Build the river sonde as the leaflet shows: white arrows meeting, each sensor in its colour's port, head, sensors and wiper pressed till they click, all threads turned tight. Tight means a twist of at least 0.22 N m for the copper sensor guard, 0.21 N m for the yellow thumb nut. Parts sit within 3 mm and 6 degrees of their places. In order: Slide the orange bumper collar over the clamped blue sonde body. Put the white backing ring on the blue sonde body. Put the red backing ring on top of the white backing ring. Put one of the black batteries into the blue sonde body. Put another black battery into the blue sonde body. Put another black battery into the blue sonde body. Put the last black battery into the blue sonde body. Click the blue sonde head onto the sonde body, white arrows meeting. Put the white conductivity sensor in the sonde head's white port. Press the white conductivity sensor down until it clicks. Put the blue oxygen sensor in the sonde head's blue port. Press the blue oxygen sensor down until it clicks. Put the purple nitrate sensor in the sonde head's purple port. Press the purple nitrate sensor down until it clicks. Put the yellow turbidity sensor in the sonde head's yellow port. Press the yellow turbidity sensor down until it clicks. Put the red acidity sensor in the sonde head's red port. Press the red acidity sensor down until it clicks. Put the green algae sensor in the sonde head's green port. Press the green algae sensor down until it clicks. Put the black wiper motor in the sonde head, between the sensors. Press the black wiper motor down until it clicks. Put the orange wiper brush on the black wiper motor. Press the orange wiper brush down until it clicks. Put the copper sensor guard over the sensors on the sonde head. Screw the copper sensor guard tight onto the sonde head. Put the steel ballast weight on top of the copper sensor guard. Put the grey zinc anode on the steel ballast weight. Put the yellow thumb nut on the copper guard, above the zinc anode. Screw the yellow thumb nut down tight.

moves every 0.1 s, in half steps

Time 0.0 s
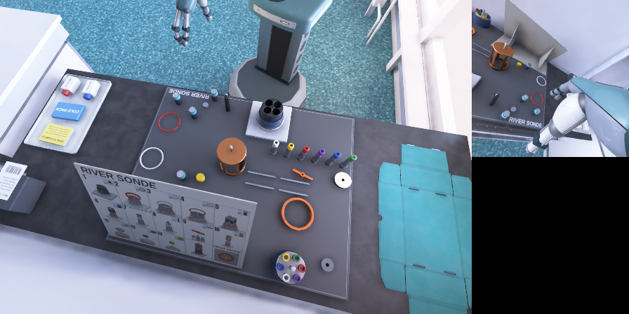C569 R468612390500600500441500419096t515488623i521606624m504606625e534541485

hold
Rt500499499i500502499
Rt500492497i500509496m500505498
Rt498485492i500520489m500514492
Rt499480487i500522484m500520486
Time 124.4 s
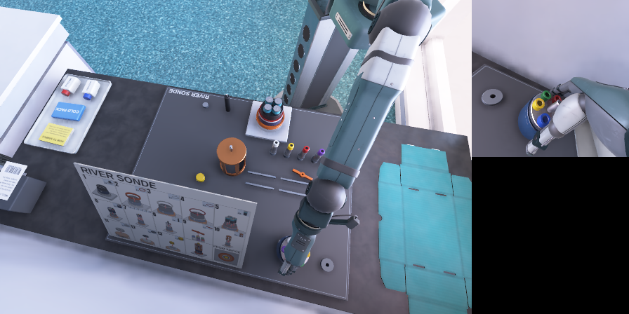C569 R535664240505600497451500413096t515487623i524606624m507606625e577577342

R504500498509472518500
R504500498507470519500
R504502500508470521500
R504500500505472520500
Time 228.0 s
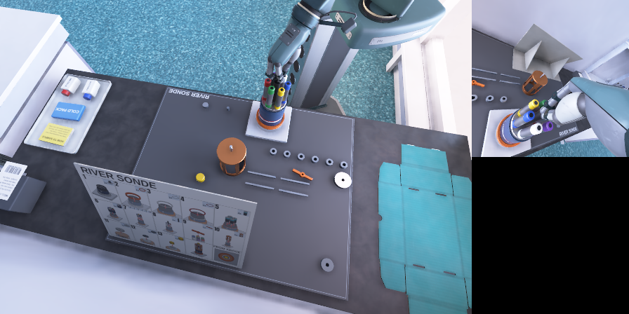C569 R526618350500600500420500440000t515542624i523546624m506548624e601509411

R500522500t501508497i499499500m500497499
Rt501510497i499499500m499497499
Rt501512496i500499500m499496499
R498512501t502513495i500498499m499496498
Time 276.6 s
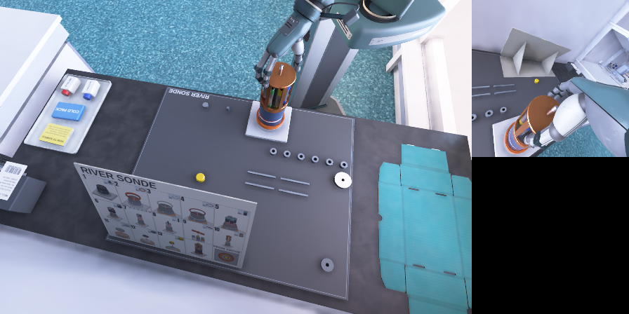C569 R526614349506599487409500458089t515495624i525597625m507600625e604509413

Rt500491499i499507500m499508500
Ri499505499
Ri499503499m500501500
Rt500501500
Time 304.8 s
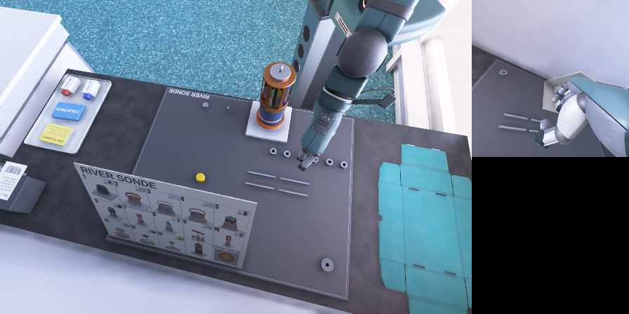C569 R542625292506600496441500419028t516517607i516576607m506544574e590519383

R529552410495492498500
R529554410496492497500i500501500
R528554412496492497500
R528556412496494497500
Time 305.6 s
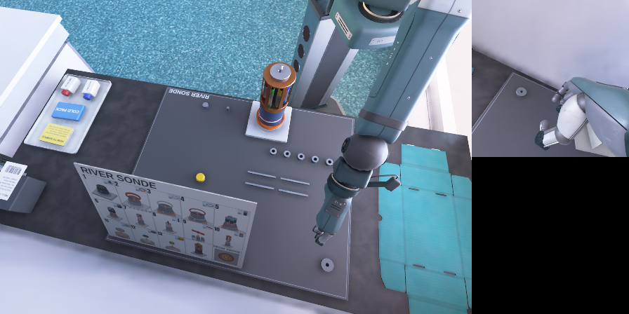C569 R553650255511599495449501414029t516517607i516577607m506543574e586545354

R525560416496496497500
R524560419496496497500
R525560420496496497500
R521556429
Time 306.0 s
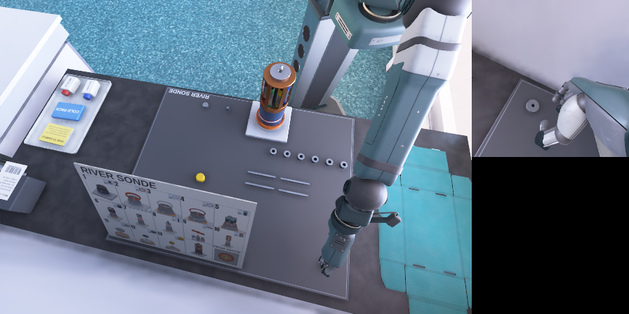C569 R558663237513599494452501412029t516517607i516577607m506543574e586566342

R517550440497498499500
R511542459
R505534475496500500500
R504518489
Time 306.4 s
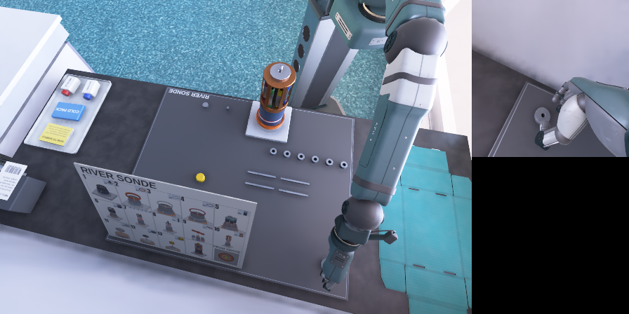C569 R561671229513599493453500412029t516517607i516577607m506543574e587583338

R503506496
R500500500500500500500
hold
hold
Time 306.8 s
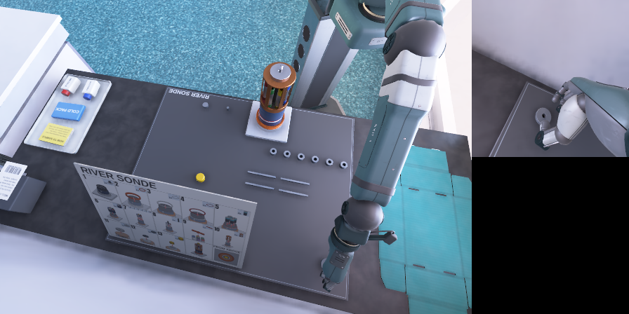C569 R561671229513599493453500412029t516517607i516577607m506543574e587584337

R499514498
R499526498
R499530498
R500526500
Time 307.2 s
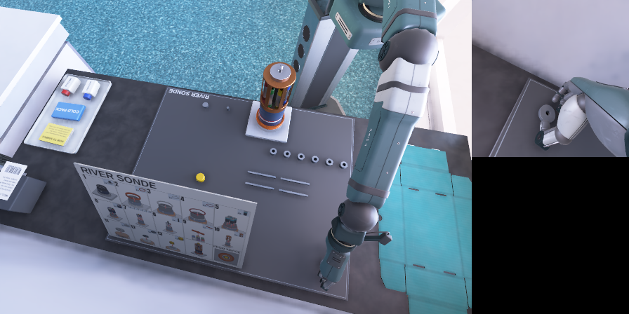C569 R560677229513599493453500412029t516517607i516577607m506543574e587588337

R500522500
R500516500
R500508500
hold
hold
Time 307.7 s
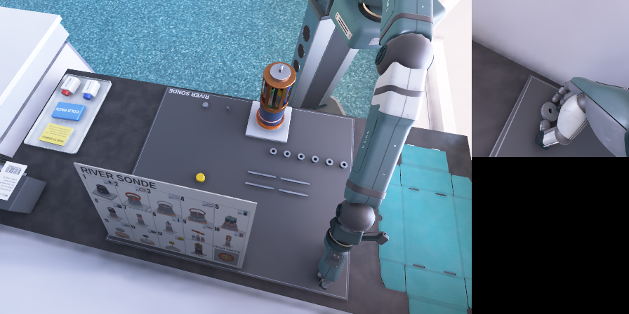C569 R561679229513599493453500412029t516517607i516577607m506543574e587591337

Rt500505500i500495500
hold
hold
Rt501504500i501495500
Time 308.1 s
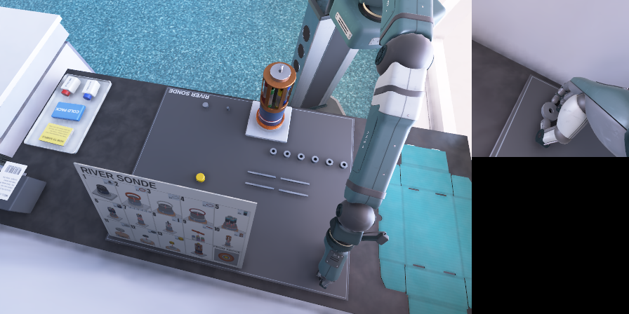C569 R561679229513599493453500412024t516520607i517573607m506543574e587591337

Ri501495500
Rt500503500
Ri499500500
Rt500499500i500499500
Rt499501499i500497499m500500498
Ri501496499m500500497
Rt500503500i501496499m500500497
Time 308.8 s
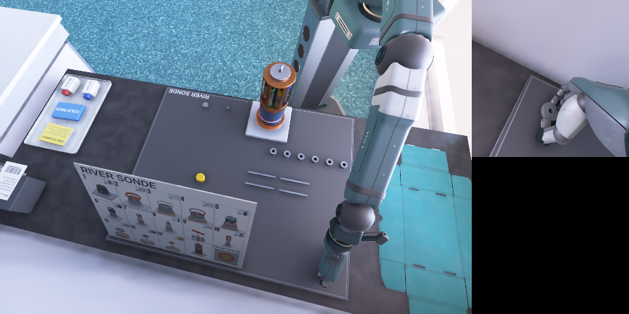C569 R561679229513599493453500412020t517521606i517568607m506543573e587591337

Rt500503500m500500497
Ri500496499m500500497
Rt500503499m500500497
R500502500m500500497
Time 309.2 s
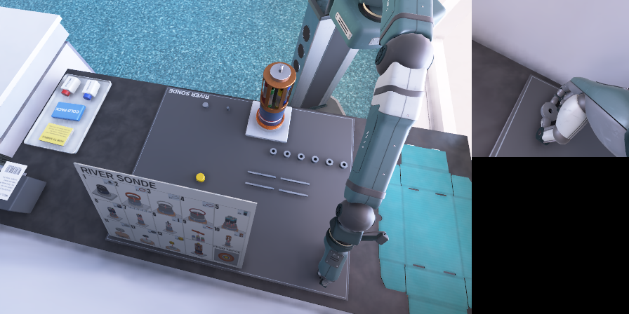C569 R561679229513599493453500412019t517522607i517568608m506543569e587591337

R500498500
R498486501m500500497
R498468505t499501499
R494454519500502500500t499500500i501496499m500501499
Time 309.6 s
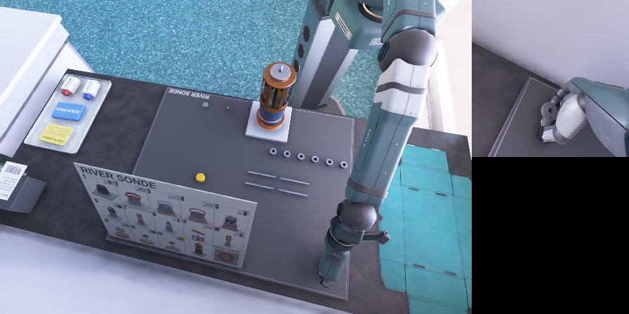C569 R560676230513599493453500412018t518523606i517569608m506544566e587587337

R488446539500504500500m500501501
R484442557500506500500m500500502
R479440571500506500500t499501499
R477438579502506499500
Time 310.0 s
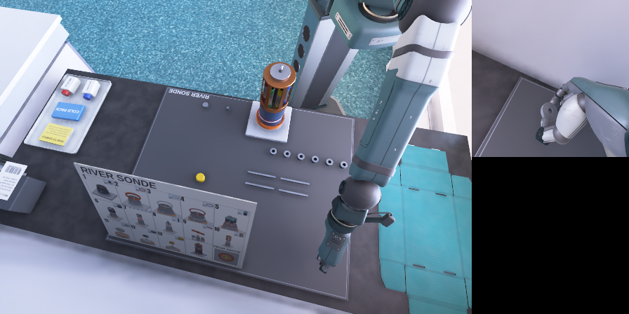C569 R557664241513599491449499414019t517522607i517568608m506544567e586565343

R476438581502508499500i500496498
R476440581502508499500t500502499
R476440581502508499500m500500499
R474440582502508499500i501495498m500501498
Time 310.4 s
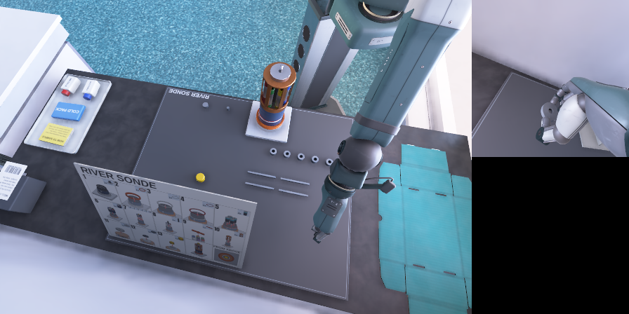C569 R552651259513599490444499417019t517523607i517568608m506544567e585545354

R475442584502508499500
R473442585502510499500m500501498
R473444585502510499500m500500499
R473446585502510499500
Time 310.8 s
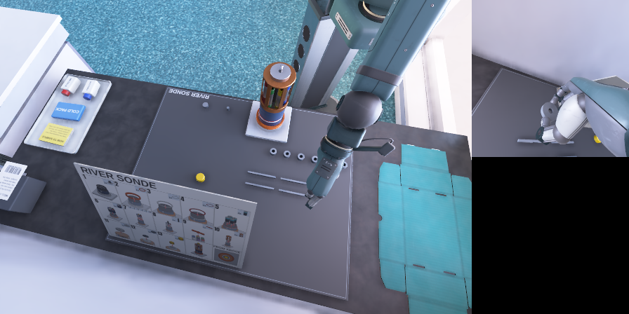C569 R547638277512599489438499422019t517523607i517568608m506545565e586530368

R473446585502512499500
R474446587502512499500
R472448588502512499500
R470450588502514499500
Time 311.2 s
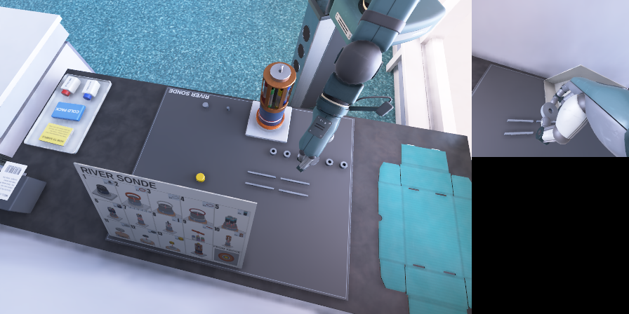C569 R542627296511599488431499428019t517523607i517568608m506545565e589520383

R470450588502514499500
R471452590502514499500
R469454591502516499500
R469454591502518499500
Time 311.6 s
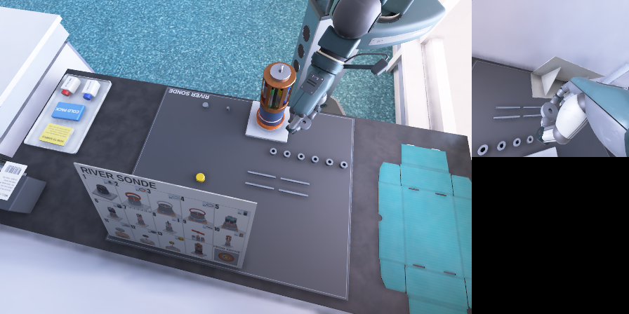C569 R536616315510599487423499436019t517523607i517568608m506545565e595513398

R468456594502518499500
R468456594502518499500
R470458593502520499500
R472464588502520499500
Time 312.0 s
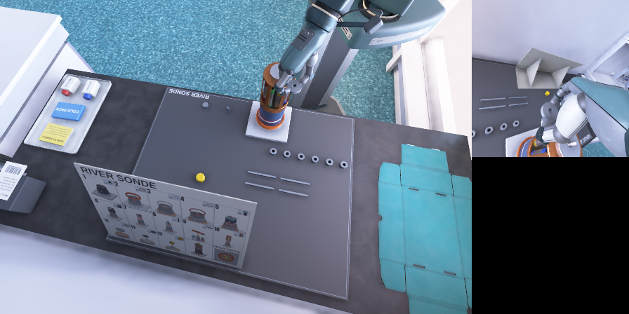C569 R531607334508599486415500448019t517523607i517568608m506545565e604509411

R472472579503518501500
R476486563503514501500
R481504547503510501500
R487510529500506500500t499501499
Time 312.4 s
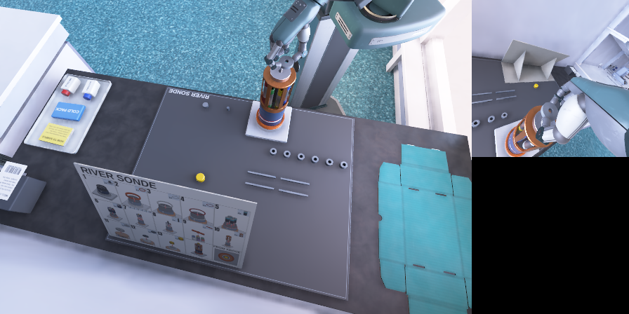C569 R527604348507599486410500457019t517523607i517568608m506545565e609509416

R494506514t499500500i501496499m500500501
Rm500499502
R496500502502500499500
Rt499501499i500497498m500500502
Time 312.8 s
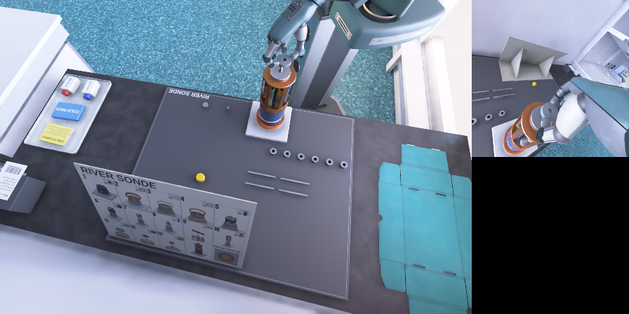C569 R526605349507599486409500459019t517522607i518568608m506544566e609509416

hold
R500502500
R498512501
R496518502
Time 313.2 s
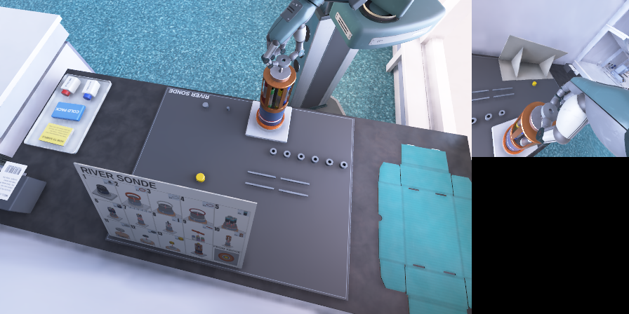C569 R525606349507599487409501459019t516522606i517568608m506544567e608509416

R496518502
R500516500
R500516500498500501500
R500518500
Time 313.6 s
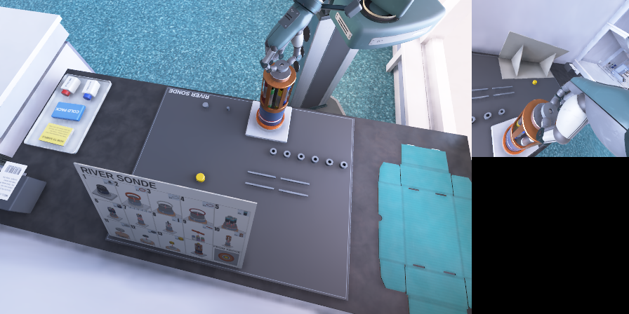C569 R525610349506599486409500459019t516522606i517568607m506544568e606509414

R500516500
R500512500500500500500
hold
hold
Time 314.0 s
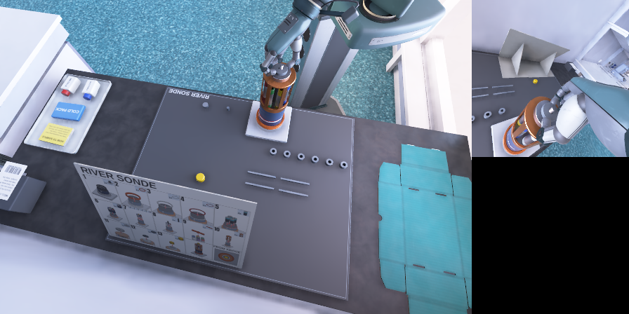C569 R525613349506599486409500459019t516522606i517568607m506544568e604509413

hold
Rt500501500i500499500
R500498500t499500500i500499500
R500496500t500498500i500502500
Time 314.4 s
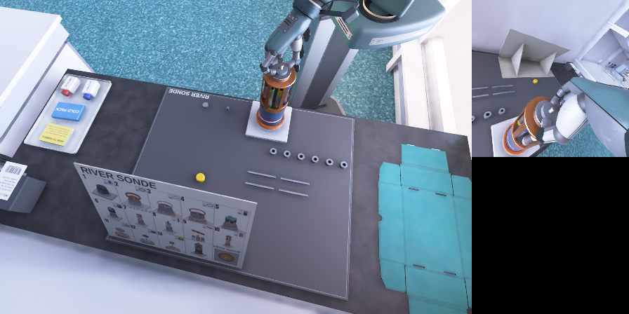C569 R525613349506599486409500459019t516522607i517568608m506544568e605509413

R500494500t498495500i499504500
R500484500t499492501i499510499m500500502
R500474500t500496500i499508500m500499504
R500466500m500499505
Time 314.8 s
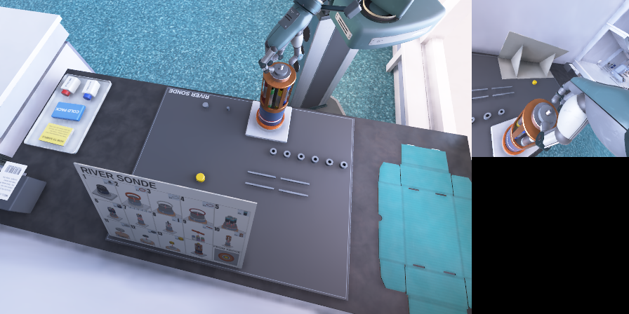C569 R525609349506599486409500459030t515515607i516576607m506544569e606509415

R500462500m500500504
R500474500m500500503
hold
hold
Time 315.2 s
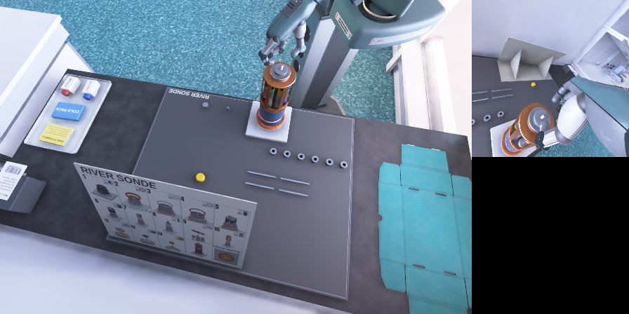C569 R525604350506599486409500459029t516516607i516577607m506543574e609509417

hold
Rt500500501i500501502m500500501
Rt501496508i500507510m499501512
Rt503487515i502518516m498514535
Rt498477515i505524514m499537547
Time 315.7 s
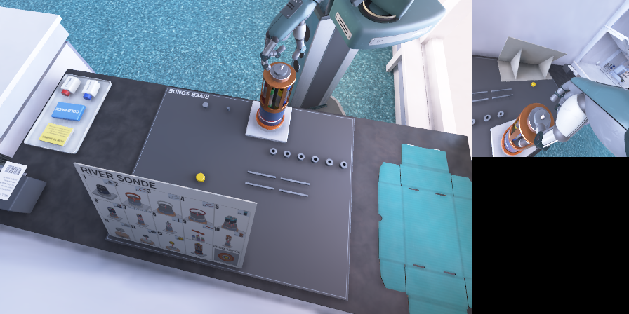C569 R525604349506599486409500459046t518508618i516591621m505548598e609509417

Rt498477509i506517507m501558538
Rt499485502i506507501m502545517
Rt500494499i504503499m502528502
Rt500497499m501513499
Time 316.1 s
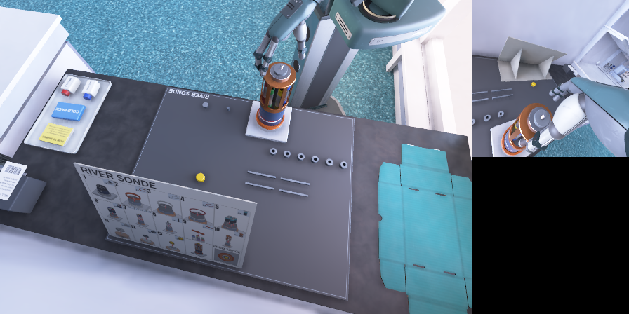C569 R525604349506599486409500459096t516490623i523604624m506601625e609509417

hold
hold
hold
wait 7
R505482497500498500500t500514501i500488501m500491500
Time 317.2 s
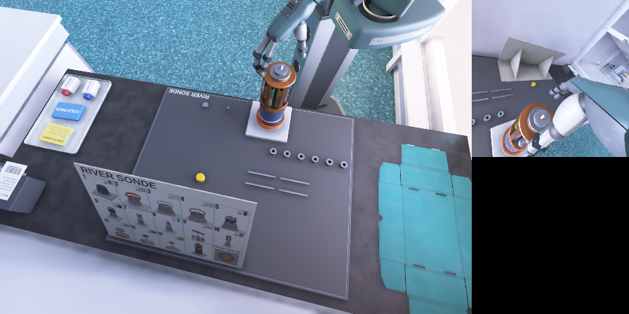C569 R525604349506599486409500459096t515488623i524605624m507606625e609509417

R513466491500496500500t500518501i500483501m500488500
R530464479503488501500i500485501m500488500
R547468465504480503500t499514500i500487500m500488500
R563474455504474503500t499514500i500487500m500488500
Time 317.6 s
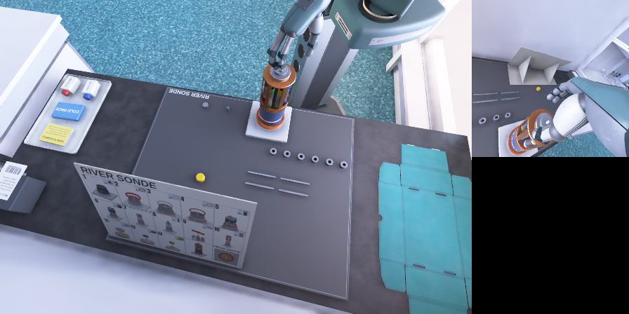C569 R533596344506599489414499449065t515508624i524585625m507591625e613509420

R573478450505470502500t500513500i500488500m500488500
R576482447505470502500t500505500i500495500m500488500
R575484445504470503500t500503500i500495500m500489500
R577488444504468503500t500502500m500495500
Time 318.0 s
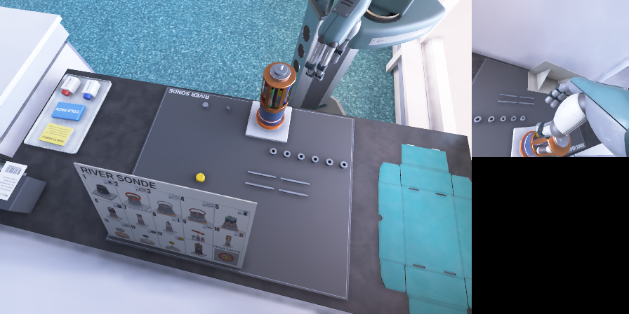C569 R548592334506600494428500430044t515517624i524576625m507576625e616509423

R580490445504468503500m500496500
R578494446502468504500i500499500m500499500
R578496446502470504500t500505500i500497500m500497500
R580498445502470504500t500501500i500499500m500499500
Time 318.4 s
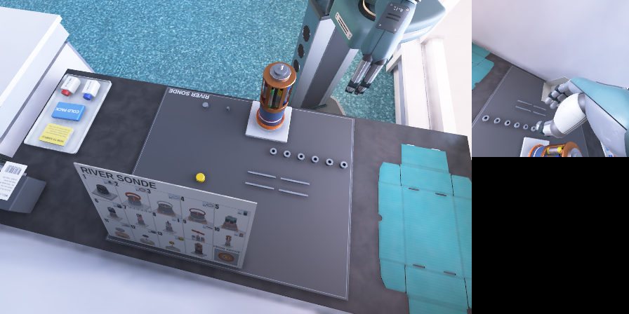C569 R564591323503600497447500415038t515521624i524573625m507574625e615509424

R582500444502468504500t500505500i500497500m500497500
R581504447502470504500t500499500i500501500m500501500
R576508451502472504500m500501500
R563516460501478502500
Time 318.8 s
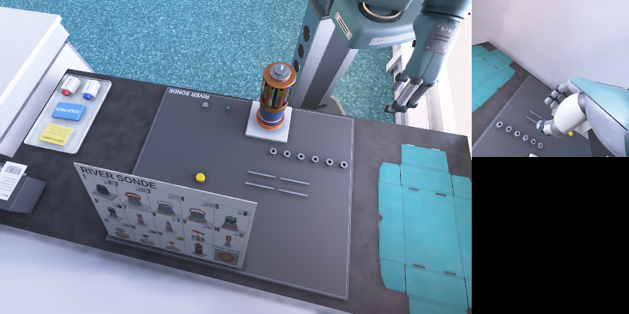C569 R579592313500600500466500406038t515521624i524573625m507574625e612509420

R547522470501484502500
R527516482t500499500
hold
hold
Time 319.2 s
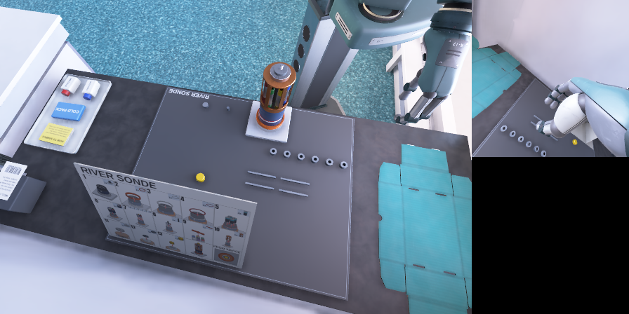C569 R583595310500600500471500404039t515520624i524574625m507574625e611509417

hold
R502500499500500500500
hold
B496500496
B485500485
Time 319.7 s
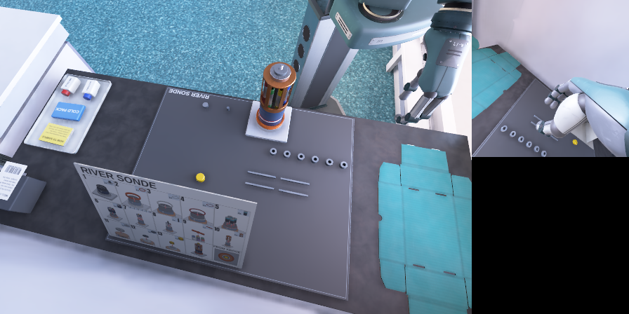C569 R583595310500600500471500404039t515520624i524574625m507574625e611509417

B470501471
B457501459
R498498505 B448502452
B445502446
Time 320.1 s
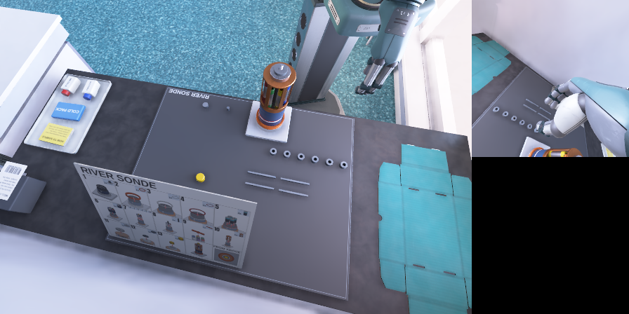C569 R564595331500600500459500409039t515520624i524574625m507574625e606509434

B447502447
B454502454
B465501465
B480500480
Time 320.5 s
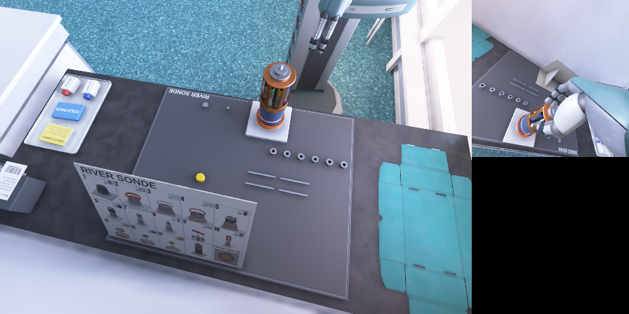C569 R547594359500600500447500415039t515520624i524574625m507574625e603509454

R500502496 B494500491
R501502493 B502500489
B506500478
R499500503 B508500465
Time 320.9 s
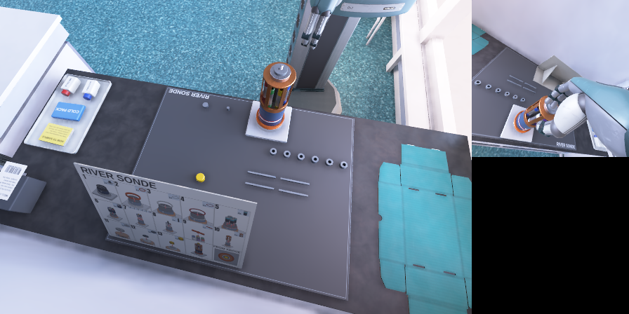C569 R543595361500600500444500417039t515520624i524574625m507574625e602509455

R498500501 B511499455
B513499447
B515499439
R498500501 B516499433
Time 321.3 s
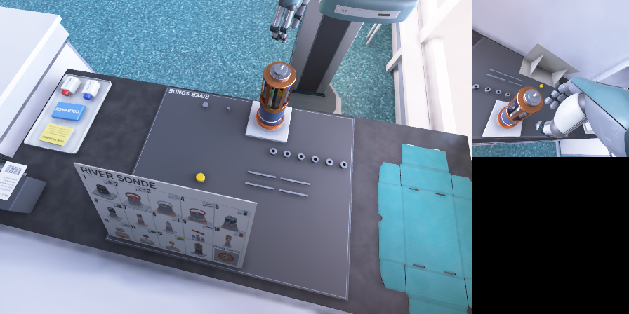C569 R526595367500600500432500427039t515520624i524574625m507574625e599509450

B517499428
B518499424
B519498422
B519498421
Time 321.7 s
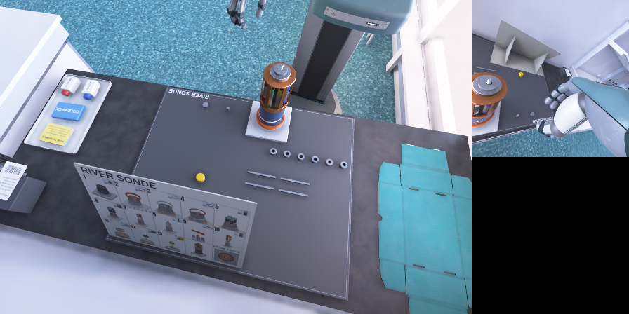C569 R503595379500600500417500444039t515520624i524574625m507574625e593509444

B519498424
B518499427
B517499432
B515499438
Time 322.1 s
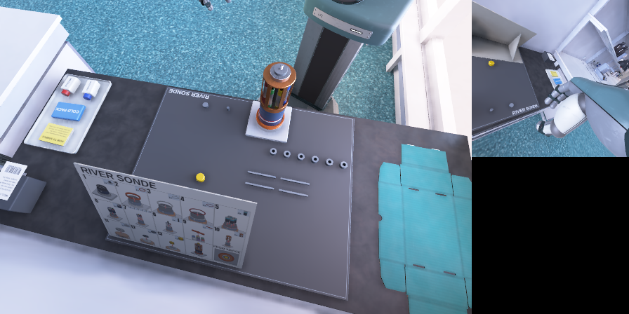C569 R484595396500600500407500464039t515520624i524574625m507574625e585509440

B514499445
B511499454
B509499465
B506499476
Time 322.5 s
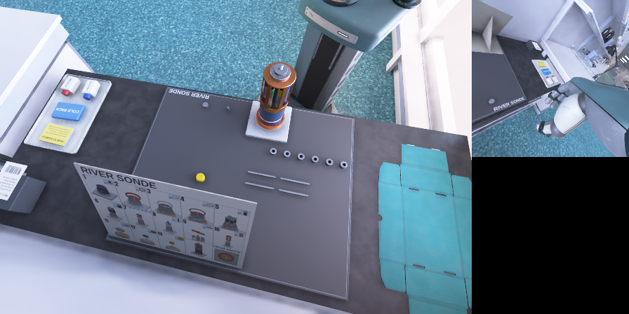C569 R473595410500600500402500478039t515520624i524574625m507574625e580509437

R502500499 B503500487
hold
hold
hold
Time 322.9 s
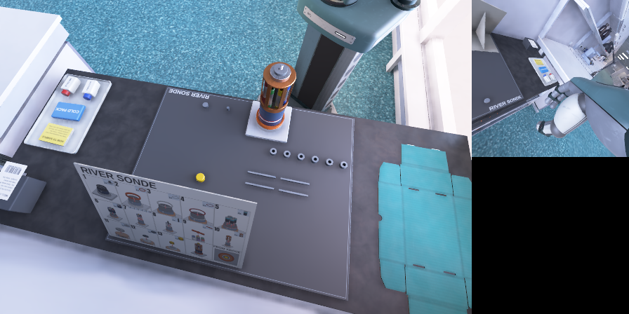C569 R472595412500600500402500480039t515520624i524574625m507574625e580509437

hold
R499484494500498500500
R500468482500496500500
R498474461500490500500
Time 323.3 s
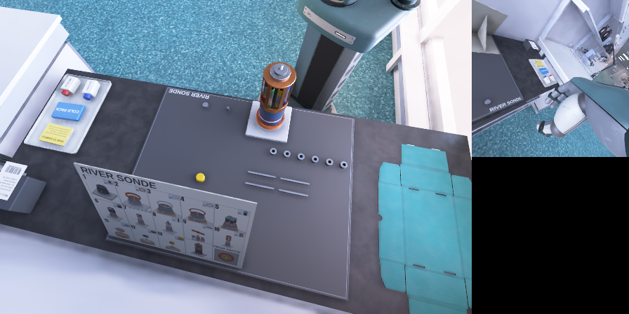C569 R472591410500600500402500479039t515520624i524574625m507574625e581509437

R497490439500486500500
R494500416500482500500
R493504401500478500500
R496508393500478500500
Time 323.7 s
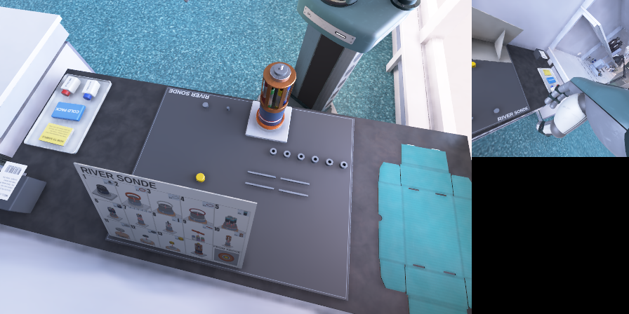C569 R471590394500600500406500466039t515520624i524574625m507574625e575509435

R497512390498478501500
R496512388498478501500
R495514386498480501500
R496516388498482501500
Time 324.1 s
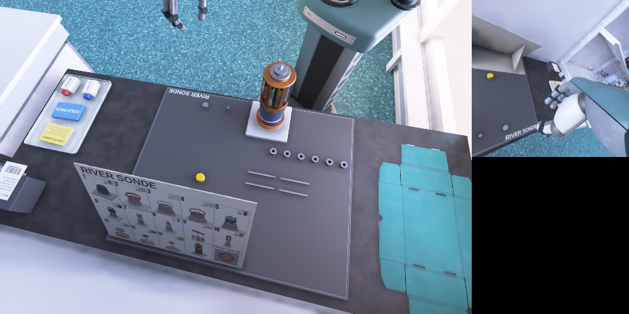C569 R469593370500600500413500451039t515520624i524574625m507574625e565511428

R497520390498482501500
R498522389500482500500
R497524390500484500500
R497526390498484501500
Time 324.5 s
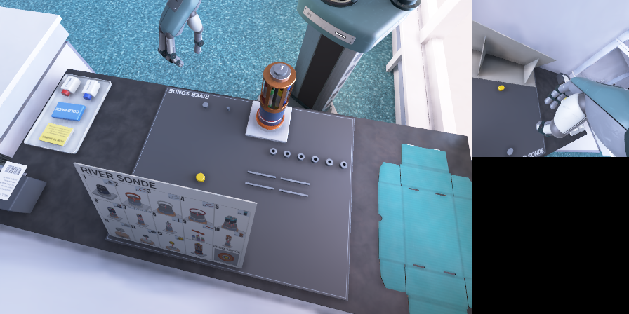C569 R468597347501600501420501440039t515520624i524574625m507574625e555515418

R498528392498486501500
R496530393498486501500
R497532394498488501500
R498534396498488501500
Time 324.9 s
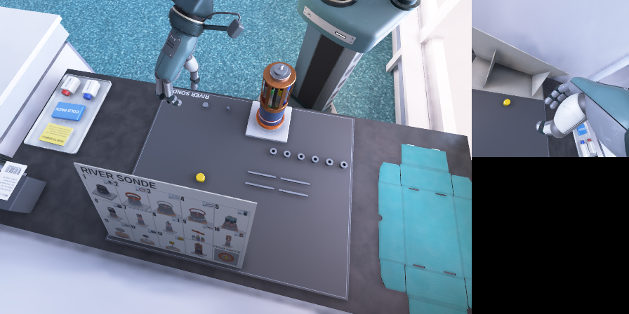C569 R466604325501600501427501431039t515520624i524574625m507574625e546524404

R496536397498488501500
R495536400498490501500
R496538406498490501500
R497542423498492501500
